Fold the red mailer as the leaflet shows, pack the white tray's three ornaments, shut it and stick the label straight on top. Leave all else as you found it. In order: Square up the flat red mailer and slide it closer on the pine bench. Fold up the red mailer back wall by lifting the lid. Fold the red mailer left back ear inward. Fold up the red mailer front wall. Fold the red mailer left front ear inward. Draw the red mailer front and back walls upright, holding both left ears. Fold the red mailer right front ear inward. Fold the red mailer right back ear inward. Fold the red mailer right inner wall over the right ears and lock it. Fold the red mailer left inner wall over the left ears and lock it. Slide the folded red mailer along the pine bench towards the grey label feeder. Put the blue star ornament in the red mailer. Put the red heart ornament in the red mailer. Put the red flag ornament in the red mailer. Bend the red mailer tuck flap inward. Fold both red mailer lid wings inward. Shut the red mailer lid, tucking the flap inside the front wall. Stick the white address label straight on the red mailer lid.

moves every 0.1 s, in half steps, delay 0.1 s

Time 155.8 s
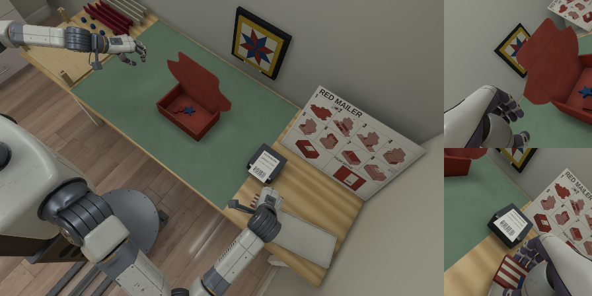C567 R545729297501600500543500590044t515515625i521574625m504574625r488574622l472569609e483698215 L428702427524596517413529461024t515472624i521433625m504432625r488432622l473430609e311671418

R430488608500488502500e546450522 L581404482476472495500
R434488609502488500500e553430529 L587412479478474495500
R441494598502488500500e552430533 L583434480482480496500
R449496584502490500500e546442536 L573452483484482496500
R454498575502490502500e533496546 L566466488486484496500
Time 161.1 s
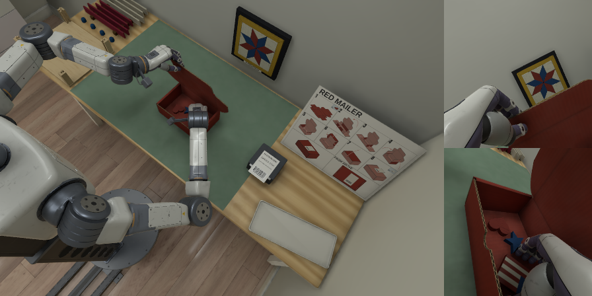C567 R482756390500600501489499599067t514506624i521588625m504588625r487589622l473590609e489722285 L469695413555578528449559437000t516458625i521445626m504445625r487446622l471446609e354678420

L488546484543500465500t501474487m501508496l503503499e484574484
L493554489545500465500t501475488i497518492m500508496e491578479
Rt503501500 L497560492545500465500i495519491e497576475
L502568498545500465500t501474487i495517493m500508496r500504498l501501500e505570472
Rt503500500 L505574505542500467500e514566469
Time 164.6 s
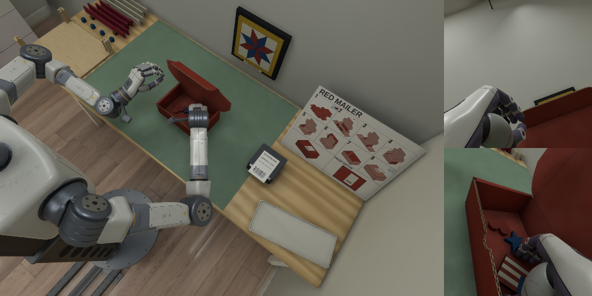C567 R483755389500600500489500599065t515507624i521586625m504587625r487588622l473589609e489721285 L451702407580538547482589459005t517459620i521442623m504437624r488433622l473432609e336697416

R509396491505512509500t500512500i500488500m500488500r500488500l500490500 L446494564426510511500i500497501e400432508
R520400486508522519500t500509500i500495500m500488500r500488500l500490500 L454496579426510513500e405424502
R533416478509528523500t500508500i500495500m500495500r500494500l500497500 L466498593426508513500e424424499
R544432469511530526500t500502500i500496500m500495500r500494500l500496500 L482498597428508513500e448424500
R562444455513534528500t500502500l500498499 L501500589432508512500
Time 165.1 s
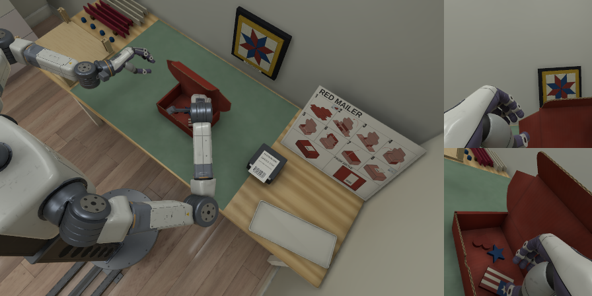C567 R485732387491599505501495600030t515524624i521570625m504569625r487569622l473571610e494716285 L439701421577563510470549419024t515473624i521434626m504434625r488433622l473431609e314681418

R580446443514538532500t500502500m500498500 L520502583436510512500
R591448437516542536500t501514497i500493498m500496499l500498500 L534506571446508509500
R593450435517544538500t500502500i500498500m500499500 L541512558459506507500
R579454447517544538500t501509498i500495499m500497499 L545528526475502505500
R563456462516542536500t499494502i500503501m500501501 L546538500e551506510
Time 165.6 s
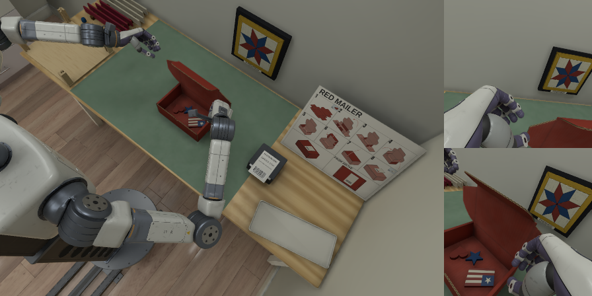C567 R502719375470592523534488593016t516533623i521563624m504565625r487567622l473569609e496714269 L443702439571565474461505408024t514473624i521434626m504434625r488433622l473431609e317668420

R551458482516542536500 L532532486
R550458500516544536500i500504501
R556456519517548540500
R559456531517548540500t500499500
R550466534514540532500 L500502500
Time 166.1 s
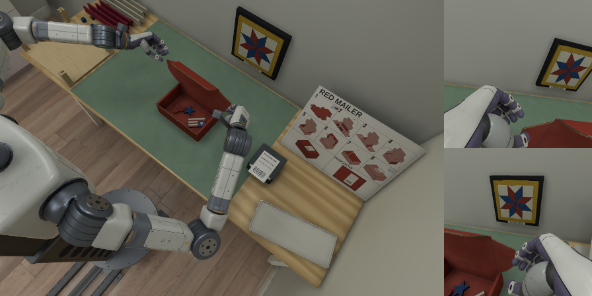C567 R516708373456576548568492573023t515528625i521566625m504566626r487567622l473569609e496716264 L450707438570565470461500408024t514473624i521434626m504434625r488433622l473431609e324669421

R536484533509526521500
R508510535
R485530538502504502500
R478530530
hold
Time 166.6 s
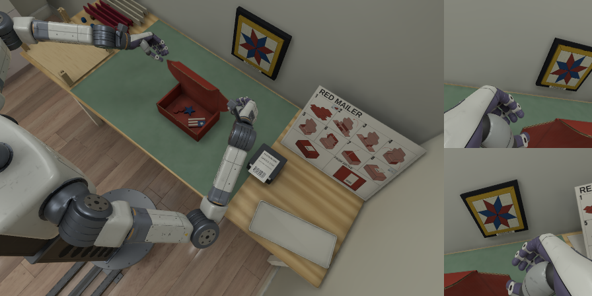C567 R522706381455564562581500558024t515527625i521566626m504566626r487567622l473569609e494718272 L450707438570565470461500408024t514473624i521434626m504434625r488433622l473431609e324669421

hold
hold
hold
hold
R488520519500492502500t500506500i500494500m500494500r500494500l500495500 L521520493500508498500t501495500i500506500m500504500r500505500l500505500
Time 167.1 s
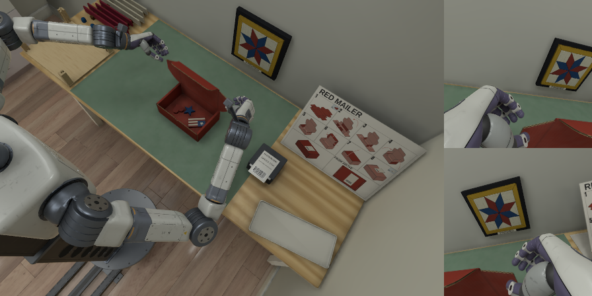C567 R520707383456564562581500558024t515527625i521566626m504566626r487567622l473569609e493719273 L450707438570565470461500408024t514473624i521434626m504434625r488433622l473431609e324669421

R478536533500486502500 L540536485498514498500
R473544541500484502500t500506500i500494500m500494500r500494500l500495500 L549544480498516500500t500495500i500506500m500504500r500506500
R480534534500490500500t500505500i500494500m500499500r500494500l500494500 L538536487500510500500t500496500i500506500m500505500r500506500l500505500
R485522520500494500500t500505500i500494500r500494500l500495500 L522524489t500496500i500506500r500506500
R489510509t500505500i500494500r500494500l500494500 L511512491t500496500i500506499m500505500r500506500l500505500
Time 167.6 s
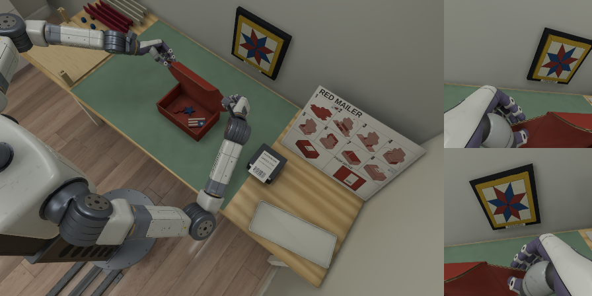C567 R516715390450564558576501565010t515534625i521559626m504560626r487559622l473561610e491721277 L458715435568564464453500412011t515467624i521442626m504439625r488441622l472438609e331672422

R492504501500504500500t500505500i500493500r500494499l500494500 L503502494500496500500t500496500i500507499m500505500r500506500l500505500
R494502499500510500500t500502500i500496500m500499500r500498499l500495500 L500502496500492500500t500496500i500505500m500505500r500506500l500505500
R494502497500514500500t501506498i500497498m500497499r500497499 L497502494500488500500t500496500m500505500l500505500
R493502495500518500500t501511495i499496497m500496498 L495502491500482500500t500501500i500499500m500505500r500501499l500504500
R484504486500532500500t502515494i499495496m500496498r501497499 L492504485500468502500t500495498i500504498m500500499r500502499l500506500
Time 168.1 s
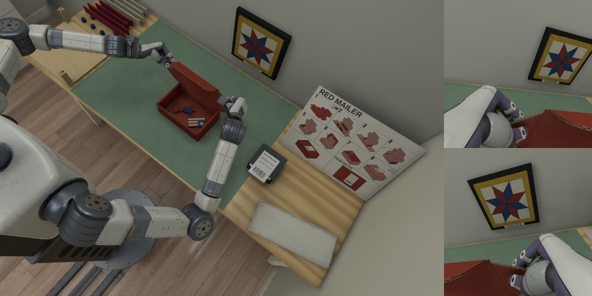C567 R514716390453564561580500561003t515538625i521552626m504559625r487556622l473554610e490722277 L458716433570564468458500409001t515463625i521448626m504447625r487448623l472445609e332675422

R476504479500546500500r501496498 L489504476500454502500t501489496i500506497m500500499r500503499e509542493
R469504476500554500500i500494498m500498500r501495498l500499500 L490504470500446500500t501484494i499507497m500501498r500502499e523540493
R466502480500556500500t502512496 L490504468500444498500i499505498r501504498
R466502486500556502500r501493497 L496504465500444500500t502483494m500503499r501505498
R463502493500558502500 L501504462500442500500t502484495i500505498
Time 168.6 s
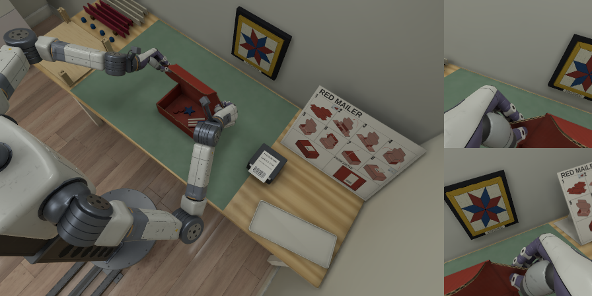C567 R509716386479564574596500527000t514540624i521552625m504556624r487558623l473553609e481730275 L456716429577564496495500400000t514463624i520451625m504447624r487446623l472451609e335684420

R460502501498558502500m500498499 L509502459500442502500e599528484
R457502509498556500500i499493497 L518502456500444500500e610526477
R456502513502550500500i499491497r501496498 L524504457500450498500e608520473
R454506512508542499500e451514550 L524508455501458494500i499509497e593528467
R458514501516532498500i500491497r499500500e457520509 L512516455506470487500e561546465
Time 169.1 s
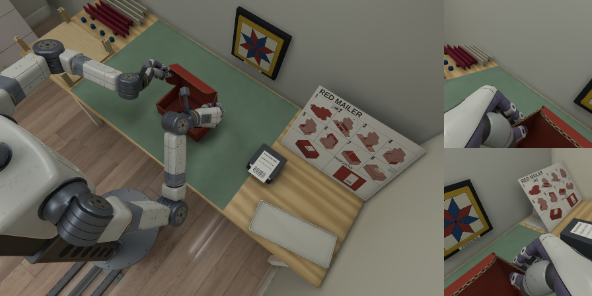C567 R502716386513564576599500483000t515541623i521556626m504555624r488553620l473553609e467738288 L457716422572563530539500408000t516462624i521448626m504448624r488451621l472451609e355691416

R459526487525520493500e456528466 L498528453511480477500e523568463
R461542471533514490500t499508497r500501501e445536427 L482544451518488470500e491590459
R461556461538510489500e439538406 L472558448520490466500t498487495e476606449
R467568458536510488500e438530402 L469570454520490468500e467610441
R476570463530510490500e444520414 L470572464517490474500e466600437
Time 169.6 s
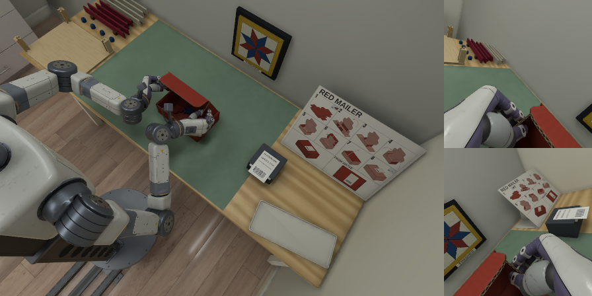C567 R494723380531542585594500466000t516541624i522557626m504555624r488553621l473553609e455745279 L453722413577542549554500416000t517461624i521446627m504447625r488451621l472451609e360707407

R487550478519508492500t499509497i498488496e464510447 L483552478510494483500e475564455
R495528493i498488495m500498499r500499499 L493528491
R500510502i498490496m500499500r500499500l500499500
hold
hold
R502502502500500500500 Li499511496r501503498
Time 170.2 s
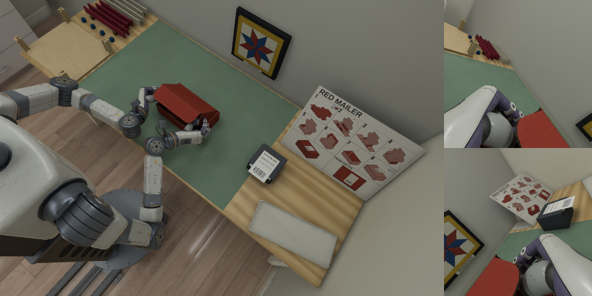C567 R492729376537530588592500461000t515539624i520554626m504555624r488553621l473552609e447747268 L450729410578530555558499418000t516462624i521448626m504447625r487449622l472451609e355720399

hold
hold
hold
R502500500500500500500 Lr500501499
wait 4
Rt501506498i500495498
Rt500501500i500499500
Rt500498500i500502500m500502500r500502500l500502500
R500502502t500496500i500504500m500505500r500505500l500505500
R500502502t500493500i500511501m500507501r500508500l499512500
Rt501493500i500508500r500508500l500507500
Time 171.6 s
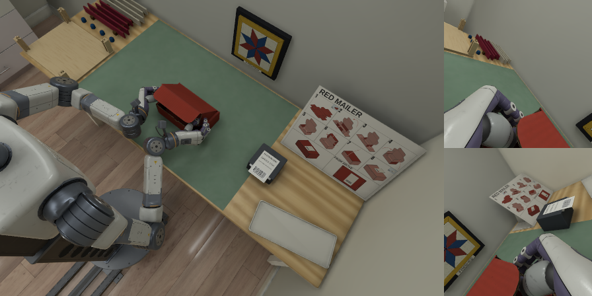C567 R492729376537530588592500461004t514537624i520555626m504556624r488555621l473554609e447747268 L450729410578530555558499418000t516462624i522448626m504448625r488449621l472451609e355720399

Rt501496500i500505500l500506500
Ri500500499l500504500
Rl500503500
Rm500501501
R493502489498498502500i501500500
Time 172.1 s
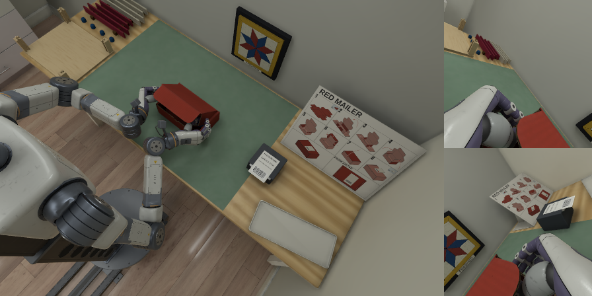C567 R492729376537530588592500461016t515531624i520563625m504561625r488562621l473565610e447747268 L450729410578530555558499418000t516462624i522448626m504448625r488449621l472451609e355720399

R480508467
R472510450498498502500
R476506447e489496444
R499498445496496500500e512488439 Lt498486496r500501500
R528490437490490497500e544476423
